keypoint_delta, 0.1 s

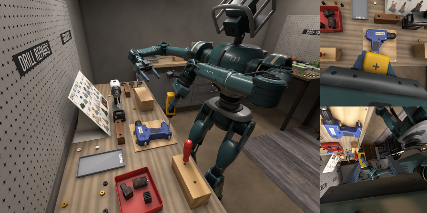R -36 322 904, 62 50 -60, 69 1 72, 78. L 53 369 664, -48 88 -5, -11 0 99, 42. Base. Camera 592, 1 50 87, 100 -3 0

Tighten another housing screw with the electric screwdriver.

R500500500 L498490500501499492498499512 B500500500
